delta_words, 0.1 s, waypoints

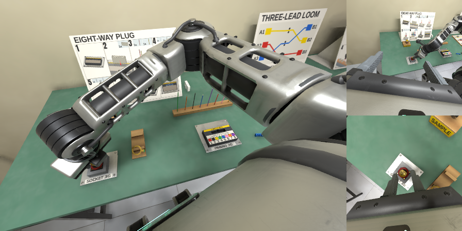R -236 366 140, -35 92 16, 42 0 91, 34. L -373 57 -90, 7 51 86, 99 8 -12, 110. Base. Head -29 50. Camera 444, 0 77 64, 100 0 0

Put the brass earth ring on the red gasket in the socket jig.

R right 20 up 10 ccw 17 tipright 7 close 6 L near 1 B500500500 E501500
